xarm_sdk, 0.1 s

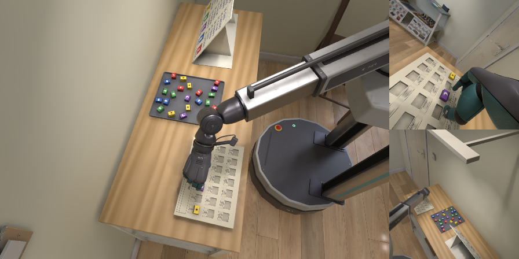R 546 534 61, 1 4 -100, -3 100 4, 21, tips 15 20 122, 15 75 123, 6 36 86, -9 31 78, -18 32 70. Base. Camera 496 779 855, 14 -47 -87, -95 -31 1
arm.set_servo_cartesian([546.1, 534.1, 61.3, 177.6, 0.8, -178.4])
arm.set_gripper_position(188)
arm.move_thumb(15.1, 20.0, 122.1)
arm.move_index(15.2, 75.4, 122.7)
arm.move_middle(6.3, 35.7, 86.0)
arm.move_ring(-8.7, 31.3, 77.6)
arm.move_little(-18.3, 31.5, 69.7)
base.move(0.0, 0.0, 0.0)

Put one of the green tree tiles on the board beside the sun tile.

arm.set_servo_cartesian([566.3, 505.6, 68.9, 177.8, 0.6, -184.2])
arm.set_gripper_position(136)
arm.move_thumb(15.1, 24.5, 122.1)
arm.move_index(14.6, 71.7, 122.7)
arm.move_middle(6.3, 36.5, 86.6)
arm.move_ring(-8.8, 31.3, 77.5)
arm.move_little(-17.7, 31.8, 70.1)
